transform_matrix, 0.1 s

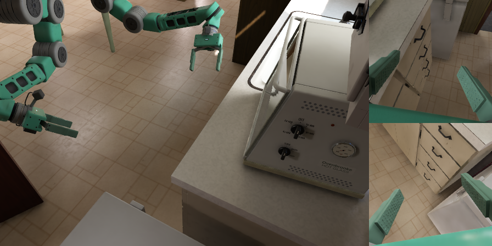R 246 -408 73, 63 47 -62, 77 -49 41, 104. L 527 90 75, 19 -80 -57, -97 -6 -24, 104. Base. Camera 852 -827 752, -29 63 -72, 91 41 -1
right matrix: 0.109 0.769 0.630 0.246 0.733 -0.490 0.472 -0.408 0.671 0.411 -0.617 0.073; gripper: 0.104
left matrix: -0.154 -0.970 0.190 0.527 -0.602 -0.060 -0.796 0.090 0.784 -0.237 -0.574 0.075; gripper: 0.104
base: 0.000 0.000 0.000

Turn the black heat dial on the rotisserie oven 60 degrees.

right matrix: 0.108 0.769 0.631 0.247 0.733 -0.490 0.472 -0.408 0.671 0.412 -0.616 0.073
left matrix: -0.155 -0.970 0.190 0.528 -0.602 -0.060 -0.796 0.089 0.783 -0.237 -0.575 0.075
base: -0.004 -0.043 0.058
